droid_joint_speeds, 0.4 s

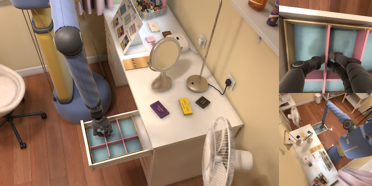R joints 39 81 -122 87 -2 -5 85, 213 -788 46, 8 -1 -100, 98 17 8, 0, tips 0 -10 176, 15 12 178, -15 11 178. Torso joints 931. Base. Camera 291 -1694 1558, 10 62 -77, 99 -14 2

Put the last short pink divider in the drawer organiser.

[-0.03, -0.05, 0.00, -0.05, 0.03, 0.01, 0.02, 1.00, 0.000, 0.000, 0.000, 0.000, 0.000, 0.000, 0.000, 0.000, 0.000, 0.000, 0.000, 0.000, 0.000]
